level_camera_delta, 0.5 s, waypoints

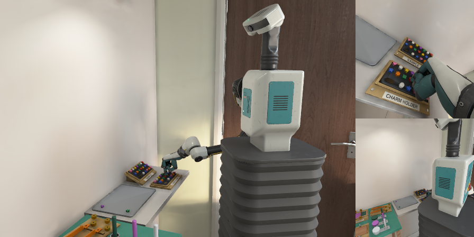R -64 580 1403, -21 98 -1, -91 -19 38, 0, tips 21 44 80, 18 48 125, 6 44 75, -10 40 66, -22 39 59. Base. Camera 1445, 0 19 98, 100 0 0

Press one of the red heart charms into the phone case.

R502514502500500500500t500500500i500500500m500500501r500499500l500500500
